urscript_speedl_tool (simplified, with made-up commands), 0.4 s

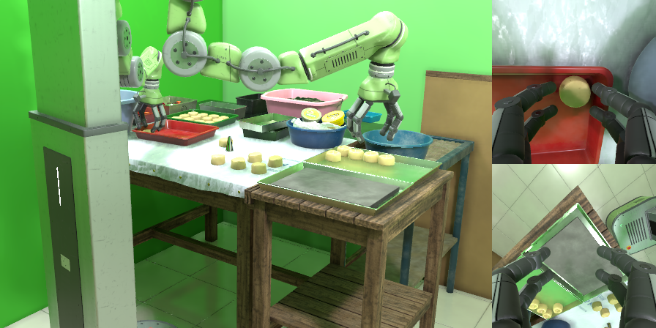R 316 335 1404, -4 99 13, -96 0 -27, 62, tips 18 -39 146, 18 39 146, -18 39 146, -18 -39 146. L -359 484 2124, -9 99 5, -86 -10 50, 47, tips 18 31 147, 18 -32 146, -18 -31 146, -18 31 146. Base. Camera 530, 0 28 96, 100 -1 0

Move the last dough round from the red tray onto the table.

right: speedl(in_tool([0.000, 0.000, 0.000, 0.00, 0.00, 0.00]), a=5)
right: rq_move(129)
right: set_thumb([0.000, 0.000, 0.000])
right: set_index([0.000, 0.000, 0.000])
right: set_middle([0.000, 0.000, 0.000])
right: set_ring([0.000, 0.000, 0.000])
left: speedl(in_tool([0.000, -0.003, 0.050, 0.00, 0.01, 0.00]), a=5)
left: rq_move(171)
left: set_thumb([0.000, -0.007, 0.000])
left: set_index([0.000, 0.007, 0.000])
left: set_middle([0.000, 0.006, 0.000])
left: set_ring([0.000, -0.006, 0.000])
set_base([0.000, 0.000, 0.000])
